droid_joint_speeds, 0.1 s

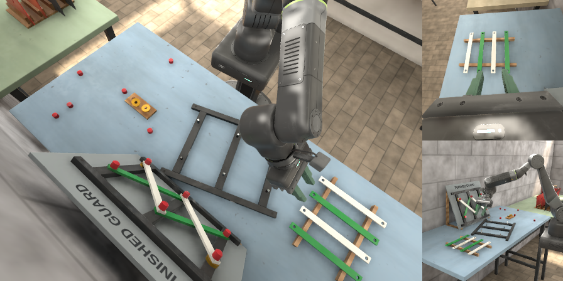R joints -27 39 71 49 56 97, 563 366 1028, 1 71 -70, 100 -5 -3, 38. Torso joints 456. Camera 794 208 1564, -37 -17 -91, -52 85 5

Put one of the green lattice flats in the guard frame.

[-0.24, 0.43, -0.38, -0.04, -0.25, 0.28, 0.66, 0.000]
